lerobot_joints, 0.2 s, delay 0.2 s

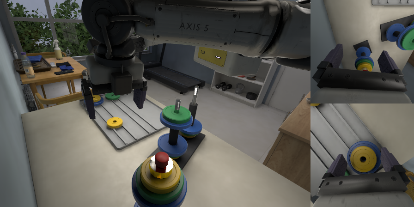R joints 74 33 -98 52 127 -55 103, 671 -244 68, 11 57 -82, 98 -19 0, 90. L joints 100 50 -98 78 104 -86 -54, 606 349 308, 3 -17 -99, -99 -14 0, 94. Torso joints 384. Base. Camera 639 658 479, -33 -81 -48, -94 35 6
{"right_j1.pos": 74.2, "right_j2.pos": 33.5, "right_j3.pos": -98.0, "right_j4.pos": 52.2, "right_j5.pos": 126.7, "right_j6.pos": -55.2, "right_j7.pos": 102.8, "right_grip.pos": 96, "left_j1.pos": 100.5, "left_j2.pos": 50.3, "left_j3.pos": -97.7, "left_j4.pos": 78.5, "left_j5.pos": 104.3, "left_j6.pos": -85.8, "left_j7.pos": -54.2, "left_grip.pos": 100, "t1.pos": 383.6, "forward.pos": 0.0, "left.pos": 0.0, "turn_left.pos": 0.0}

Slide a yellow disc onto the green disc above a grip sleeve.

{"right_j1.pos": 72.3, "right_j2.pos": 32.3, "right_j3.pos": -97.3, "right_j4.pos": 49.9, "right_j5.pos": 126.4, "right_j6.pos": -54.7, "right_j7.pos": 101.2, "right_grip.pos": 96, "left_j1.pos": 100.5, "left_j2.pos": 50.2, "left_j3.pos": -97.7, "left_j4.pos": 78.5, "left_j5.pos": 104.3, "left_j6.pos": -85.8, "left_j7.pos": -54.3, "left_grip.pos": 100, "t1.pos": 383.7, "forward.pos": -0.2, "left.pos": -0.1, "turn_left.pos": 0.0}
